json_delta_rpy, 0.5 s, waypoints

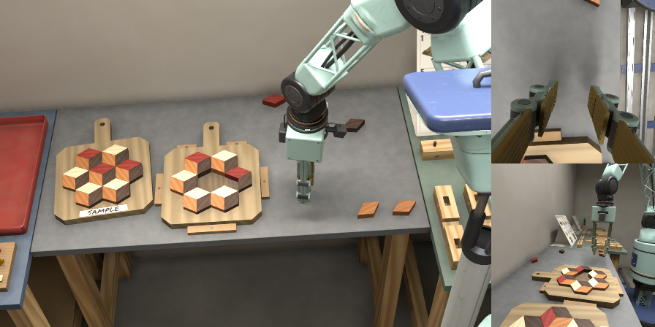R 488 431 880, 1 2 -100, -98 21 -1, 46. Base. Camera -634 521 2285, 65 3 -76, -3 -100 -6

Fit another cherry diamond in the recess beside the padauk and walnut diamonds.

{"arm": {"position": {"x": -27.9, "y": -130.2, "z": -15.3}, "rotation": {"roll": -1.2, "pitch": 0.6, "yaw": 12.7}}, "base": {"forward": 0.1, "left": 0.0, "turn_left": 0.0}}
